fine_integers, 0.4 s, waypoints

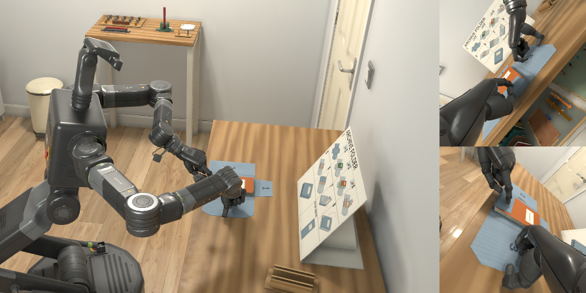R 511 -341 -1, -2 -3 -100, 54 84 -4, 28, tips 16 17 106, 16 77 107, 6 43 74, -10 40 66, -22 39 60. L 469 -151 12, 29 -1 -96, -76 60 -24, 0, tips 33 -78 95, 29 -109 122, 5 -40 64, -10 -38 59, -22 -38 55. Base. Camera 10 -1590 1098, 29 80 -53, 95 -32 5
51143,-34108,-112,-8916,-30064,581,2789,1589,1748,10640,1621,7742,10736,601,4332,7424,-980,4017,6593,-2160,3930,5955,46915,-15103,1202,-12855,25728,-2060,0,3268,-7822,9467,2869,-10887,12166,519,-4015,6395,-970,-3796,5899,-2186,-3775,5472,0,0,0

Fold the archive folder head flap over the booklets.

51311,-33829,-17,-8928,-30139,60,2820,1571,1696,10658,1558,7722,10777,631,4339,7389,-982,4017,6598,-2142,3931,5966,46672,-14942,515,-12823,25869,-1625,0,3295,-7775,9510,2870,-9435,12621,516,-3981,6388,-966,-3747,5975,-2177,-3730,5532,-9,-24,-5
